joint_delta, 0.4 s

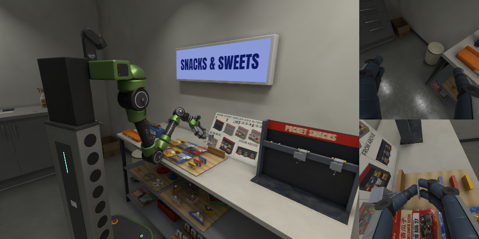R joints 8 12 122 -43 -87 155, 482 -458 160, -22 -72 -66, -95 31 -2, 0, tips 0 -8 144, 12 5 146, -12 6 146. L joints 75 -9 142 71 -108 64, 340 499 160, 71 41 -57, 50 -87 0, 126, tips 0 75 145, 12 -74 147, -12 -74 147. Torso joints 517. Base. Camera -598 -844 591, 85 45 -26, 47 -88 -1

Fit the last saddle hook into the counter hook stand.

R501596517563438377500t500525485i500480489m500481490 L501500500501499500500 B500500500
